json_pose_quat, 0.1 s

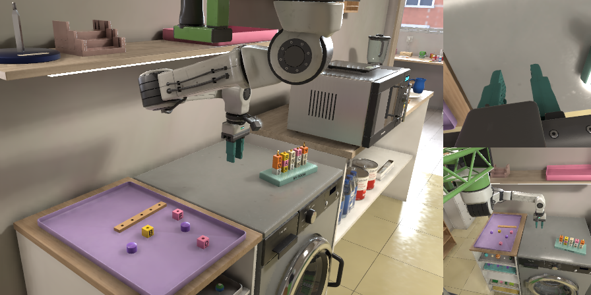R 689 -247 131, 0 -1 -100, 8 -100 1, 33. Base. Camera -82 704 624, 62 -70 -35, -75 -67 3
{"arm": {"position": [0.689, -0.247, 0.131], "rotation": [0.003, 0.999, 0.038, 0.002], "gripper": 0.033}, "base": [0.000, 0.000, 0.000]}

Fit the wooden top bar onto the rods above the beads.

{"arm": {"position": [0.697, -0.210, 0.124], "rotation": [-0.001, 0.999, -0.049, 0.001]}}
